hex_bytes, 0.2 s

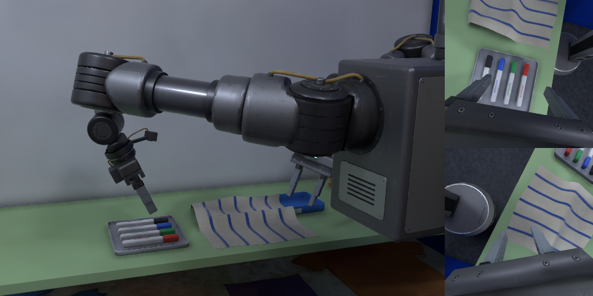R 204 418 1237, -35 93 -12, -82 -24 52, 50. L -180 413 1187, 40 90 13, 31 0 -95, 110. Base. Camera 524, 0 23 97, 100 -1 0

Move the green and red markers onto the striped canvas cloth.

7DF7DF8A67CD857C408B4800800800800800800000800800800
